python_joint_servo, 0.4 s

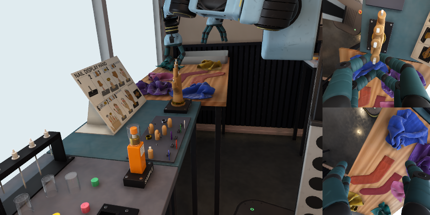R joints 95 74 -84 96 93 -101 -25, 462 -401 1118, 0 0 -100, 67 74 0, 112, tips 19 -66 131, 19 66 131, -19 66 131, -19 -66 131. L joints 101 0 -105 59 -68 84 80, 519 -31 1060, -8 -2 -100, 91 41 -8, 10, tips 19 11 129, 19 -15 131, -19 -5 127, -19 5 127. Torso joints 780. Base. Camera -27 976 1275, 51 -78 -36, -85 -52 -7
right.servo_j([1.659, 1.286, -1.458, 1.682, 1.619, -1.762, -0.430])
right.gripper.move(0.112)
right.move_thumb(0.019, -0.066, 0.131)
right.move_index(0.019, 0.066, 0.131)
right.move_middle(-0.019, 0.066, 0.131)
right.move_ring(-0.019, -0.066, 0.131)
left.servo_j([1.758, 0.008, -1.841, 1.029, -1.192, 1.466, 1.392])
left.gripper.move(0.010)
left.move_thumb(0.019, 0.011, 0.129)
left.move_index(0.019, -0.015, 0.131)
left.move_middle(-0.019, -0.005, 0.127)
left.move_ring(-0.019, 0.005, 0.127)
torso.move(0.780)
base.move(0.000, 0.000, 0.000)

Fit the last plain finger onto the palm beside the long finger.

right.servo_j([1.659, 1.287, -1.458, 1.682, 1.619, -1.761, -0.431])
left.servo_j([1.758, 0.022, -1.845, 1.057, -1.191, 1.456, 1.403])
left.gripper.move(0.000)
left.move_thumb(0.019, -0.016, 0.113)
left.move_index(0.019, 0.029, 0.095)
left.move_middle(-0.019, 0.029, 0.099)
left.move_ring(-0.019, -0.028, 0.099)
